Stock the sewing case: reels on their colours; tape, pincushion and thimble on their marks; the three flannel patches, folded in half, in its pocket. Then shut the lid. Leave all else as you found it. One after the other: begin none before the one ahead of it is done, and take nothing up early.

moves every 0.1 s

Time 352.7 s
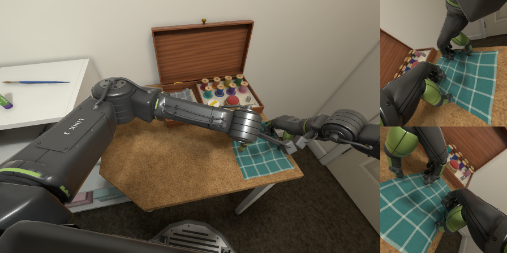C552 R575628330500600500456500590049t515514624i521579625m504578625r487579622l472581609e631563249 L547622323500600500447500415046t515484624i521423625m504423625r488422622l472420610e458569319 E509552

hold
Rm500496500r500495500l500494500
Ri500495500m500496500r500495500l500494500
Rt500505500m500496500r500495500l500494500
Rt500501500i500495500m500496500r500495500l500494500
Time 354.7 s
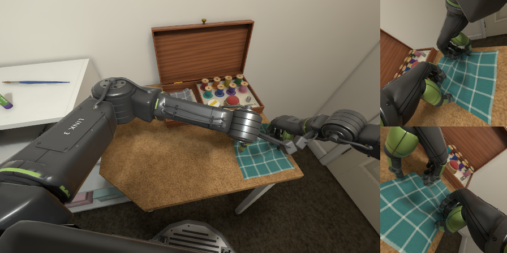C552 R575628330500600501456499590030t515514624i521563625m504554626r487547622l472549609e631563249 L547621323500600500447500415046t515484624i521423625m504423625r488422622l472420610e458568319 E509552

Rt500512499i499498500m500498499r500506500l500504500
Rt502526496i499491498m500495497l500506500
Rt503537491i499485495m501492496
Rt504540488i499485494m501491496r500501500l500502500
Rt503528490i500489496m501492498r500497500l500498500
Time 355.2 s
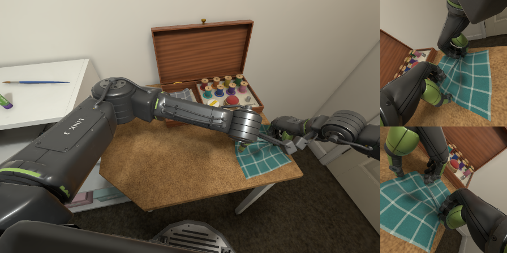C552 R575629330500600500456500590001t517535621i520553622m505548623r487553622l472554609e631563249 L547621323500600500447500415046t515484624i521423625m504423625r488422622l472420610e458568319 E509552

Ri500489496m500492497r500496500l500496500
R499502499m500492497r500496500
Rt500523490i499487495m500491496r500497499l501497500
Rt500524490
Ri498486495
Rt500525489
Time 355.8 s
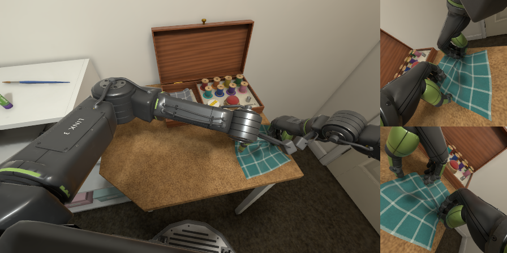C552 R575628330500600501456499590000t519537622i521552624m505546624r487547621l473549609e631563248 L547621323500600500447500415046t515484624i521423625m504423625r488422622l472420610e458568319 E509552

Ri499486494
Rt500526489i501485494
hold
hold
R499499500500500500500t500527488
hold
